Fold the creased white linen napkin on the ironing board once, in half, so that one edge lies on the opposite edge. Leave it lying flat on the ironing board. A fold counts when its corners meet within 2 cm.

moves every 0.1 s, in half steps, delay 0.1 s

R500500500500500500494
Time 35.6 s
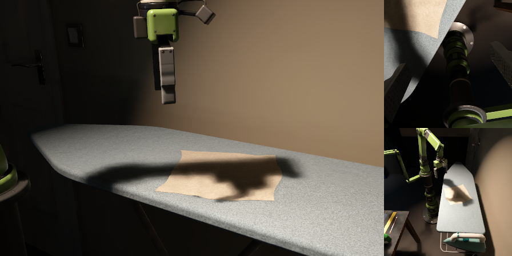C518 R489541424500600500519500402104

R515514498500496500500
R540534497500490500486
R565554496500482500500
R583568495500478500491
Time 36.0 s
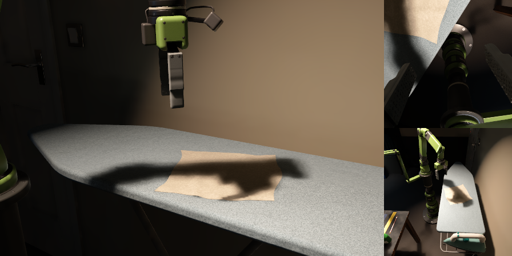C518 R494545424500600500524500403090

R591576493500476500500
R591580493500476500490
R591580493500476500500
R591582493499476498490
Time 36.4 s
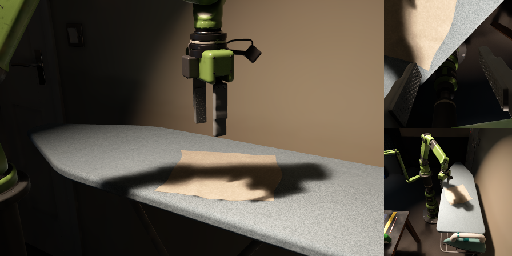C518 R511560422499600500539500408073

R589582494501476497500
R588584495501476497494
R576576495501478497500
R560564495499482498500
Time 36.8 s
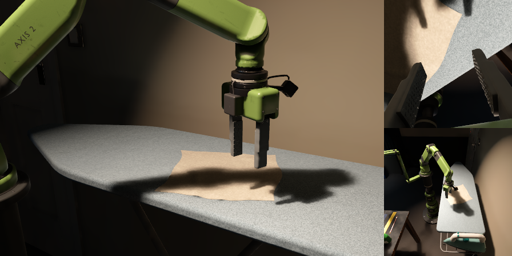C518 R529577421499600500554500416060

R537540497
R518518499500496500500
hold
hold
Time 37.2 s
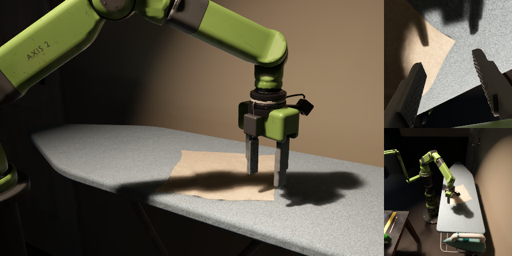C518 R535584420499600500559500419060

hold
hold
R508522505500498500488
R512544509500498500477
R512558509
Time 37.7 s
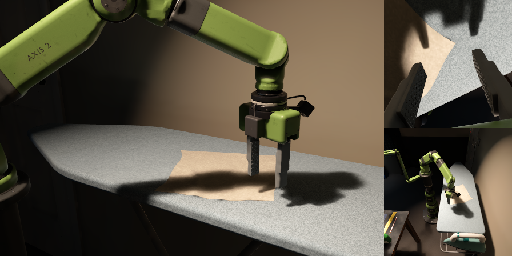C518 R536586421500600500560500420057

R508554505502498499500
R504540502
R500526500500498500491
R498512504500500500500
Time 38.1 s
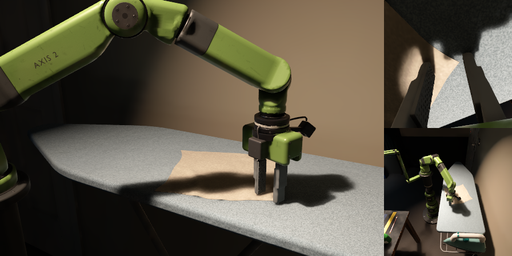C518 R537596422500600501561501420034

R494508506500500500489
R492506510
R492506510500500500490
R491508512
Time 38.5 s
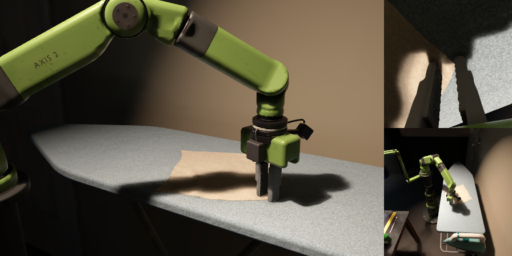C518 R537597423500600500561500421016

R492506510500500500494
R490508511501500502495
R492506510
hold
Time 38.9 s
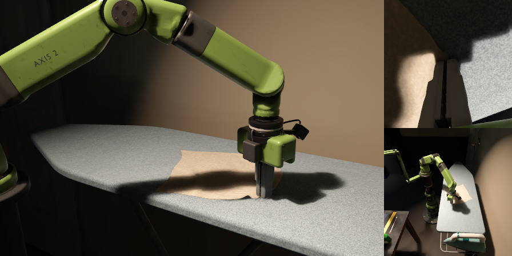C518 R535598425500600501561501421002

R496504505
R496492505
R492478510
R488460514
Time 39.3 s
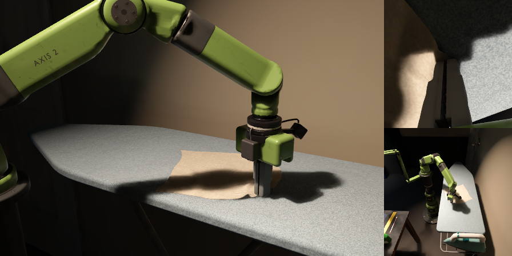C518 R534597426499600501561501421002

R485456518
R489468513
hold
R500498500
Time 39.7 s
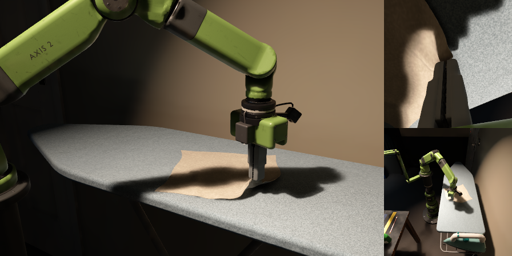C518 R532590428499600501561501421002

hold
hold
R497496499500496500500
R487474501500482500500
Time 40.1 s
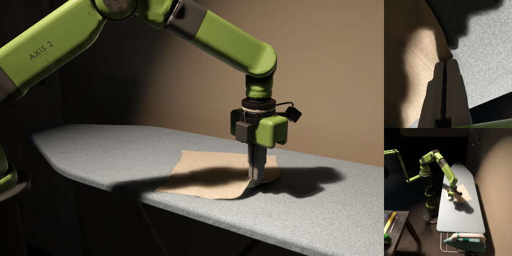C518 R532590429499600501561501421002

R474448504500464500500
R453434507500450500500
R435436508500442500500
R418452511500440500500
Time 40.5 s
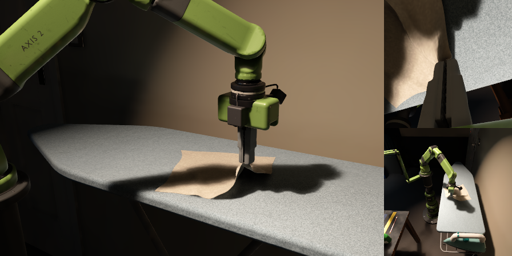C518 R525580429499600501579501439002

R411472511500440500500
R405498512500440500500
R408518513500440500500
R412538512498440501500
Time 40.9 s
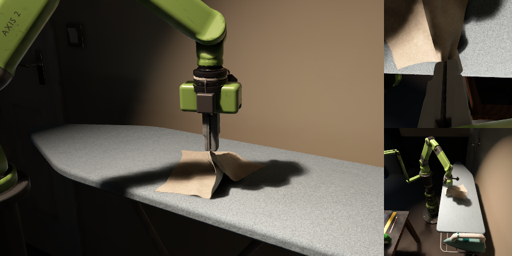C518 R510575431500600500596500471002

R420552510498440501500
R429566509500440500500
R439572506500442500500
R456562505500452500500
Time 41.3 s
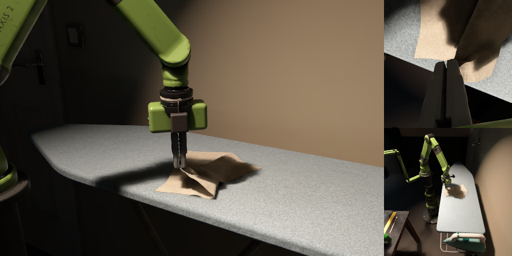C518 R494585434500600500599500513002

R472548503500466500500
R485532502500482500500
R493520500501494502520
R496506498
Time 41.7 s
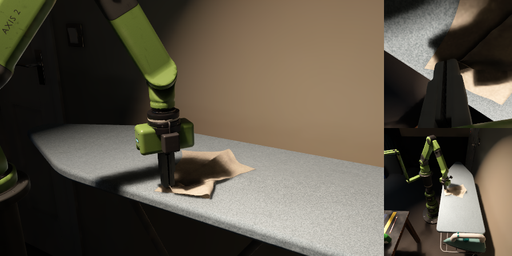C518 R487596435500600500593500538002

R495498496500498500530
R492494495500480500500
R490494492500460500500
R480498482500454500500
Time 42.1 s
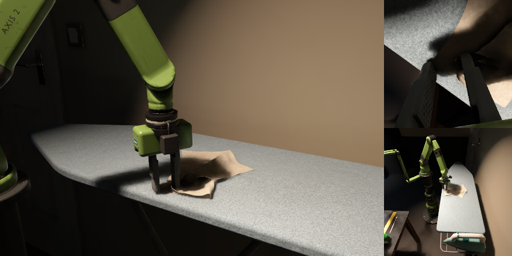C518 R486595434500600500591500542032

R470500473500462500500
R465500467500478500500
R468494470500492500503
R485470483500512500500
